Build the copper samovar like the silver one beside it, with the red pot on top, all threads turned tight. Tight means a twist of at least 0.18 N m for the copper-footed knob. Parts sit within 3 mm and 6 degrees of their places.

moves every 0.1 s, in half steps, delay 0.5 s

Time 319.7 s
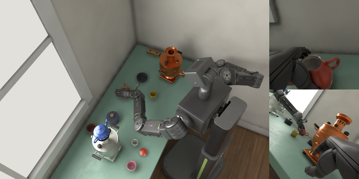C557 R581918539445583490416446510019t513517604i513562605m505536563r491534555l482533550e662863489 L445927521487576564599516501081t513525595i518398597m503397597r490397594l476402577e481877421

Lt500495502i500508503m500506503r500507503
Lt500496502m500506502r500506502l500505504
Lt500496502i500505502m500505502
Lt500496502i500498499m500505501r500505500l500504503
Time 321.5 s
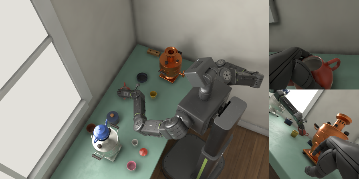C557 R581918539445583490416446510019t513517604i513562605m505536563r491534555l482533550e662863488 L445927521487576564599517501081t513511602i518415605m503413605r489415602l476417589e481877421

L535364552500550500500e448430509
L541364558500550500500e456426519
L547366562500548500500m501510501r502507501e464424531
L549366563500544500500t498477502m501511501e474422541
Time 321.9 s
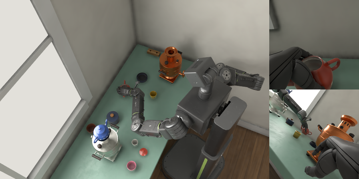C557 R578920532445583493416446509019t513517604i513562605m505536563r491534555l482533550e662865483 L446916523491576564598516494081t513510603i518415605m503413605r489414602l476417589e475872419

L551370563502538499500e483422548
L550378559502532499500e490424552
L542398549503524501500
L534418537501516502500t497478502
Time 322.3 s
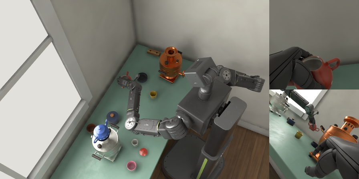C557 R578921530445583493416446509019t513517604i513562605m505536563r491534555l482533550e662865482 L451895531508577564594516469081t514510603i518414605m503412605r489414602l476417589e467861421

L522448522
hold
hold
hold
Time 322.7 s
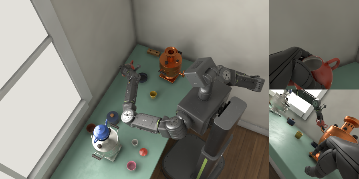C557 R578921530445583493416446509019t513517604i513562605m505536563r491534555l482533550e662865482 L460876542521576561586516451081t514510603i518414605m503412605r489413602l476417589e465850428

Lt496478502
hold
B499499500
B493495500
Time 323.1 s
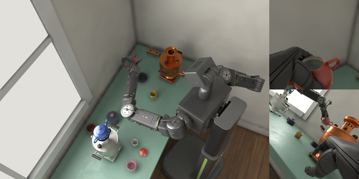C557 R578921530445583493416446509019t513517604i513562605m505536563r491534555l482533550e662865482 L463868546523577560583517446081t514510603i518414605m503412605r489413602l476417589e465846431

B481486499
B468477499
B459470499
B455468499
B458471499
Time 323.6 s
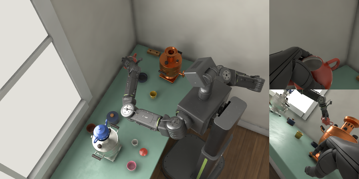C557 R578921530445584493416446509019t513517604i513562605m505536563r491534555l482533550e664865482 L463868546524576560583517446081t513510603i518414605m503412605r489413602l476417589e467846431

B467477499
Lt496479502i498513503m501512501r502509502 B480486499
hold
hold
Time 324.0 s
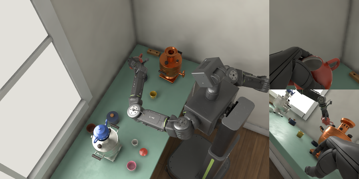C557 R595921528445583493416446509019t513517604i513562605m505536563r491534555l482533550e683865479 L481867544524576560583517446081t513510603i518414605m503412605r489413602l476417589e485846429

hold
Lt498480502r502508501
hold
hold
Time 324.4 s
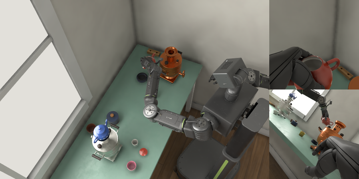C557 R611921526445583493417445509019t513517604i513562605m505536563r491534555l482533550e695865478 L497867542523577560582517446081t512510603i518414605m503412605r489413602l476417589e497846428

hold
L497498497
hold
hold
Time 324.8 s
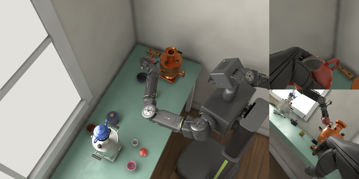C557 R609921526445584493416446509019t513517604i513562605m505536563r491534555l482533550e694865478 L495868543524576560583516446081t512510603i518414605m503412605r489413602l476417589e497846428

hold
L514482504
L528464514
L549438526500502500500
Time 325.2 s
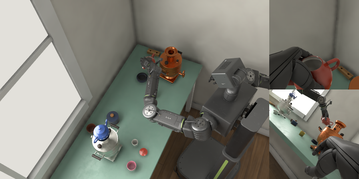C557 R610921526445583493416446509019t513517604i513562605m505536563r491534555l482533550e694865478 L495868543524576560583517446081t512510603i518414605m503412605r489413602l476417589e497846428

L565420535500504500500
L579410540t499481502i497513502m501513501r502509502
L591410545500506500500e537448564
L605422547e546450567
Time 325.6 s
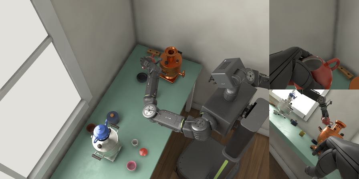C557 R610921526445583493416446509019t513517604i513562605m505536563r491534555l482533550e694865478 L496867543524576560583517446081t512510603i518414605m503412605r489413602l476417589e498846429

L613440546
L619470544500504500500e557464563
L617496540e554460553
L600514531e547464545
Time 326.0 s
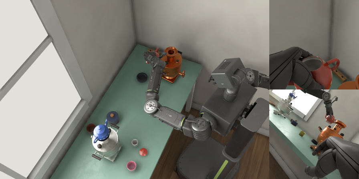C557 R610921526445583493416446509019t513517604i513562605m505536563r491534555l482533550e694865478 L506855549525577559582516445081t513509603i518414605m503411605r489413602l476417589e502840438

L575520521e537470534
L544516510e524480519
Lt496482502m502514501r503509502
L508502497
